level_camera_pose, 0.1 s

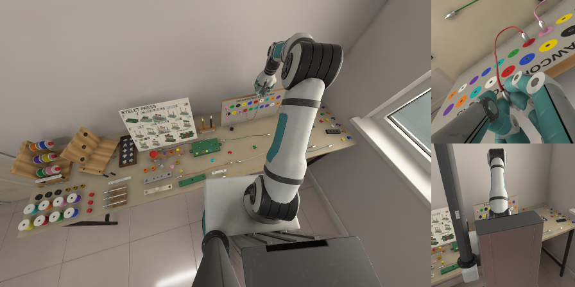R 279 625 697, -1 100 6, -26 -6 96, 25, tips 0 28 100, 15 -5 146, 11 12 147, -10 13 147, -15 -5 146. Base. Camera 917, 0 88 48, 100 0 0
R570656424499600506474494596025t500500500i500500500m500500500r500500500l500500500 B500500500

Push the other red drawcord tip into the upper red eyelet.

R569659427499600503474496596009i501500500m490499496r510499496
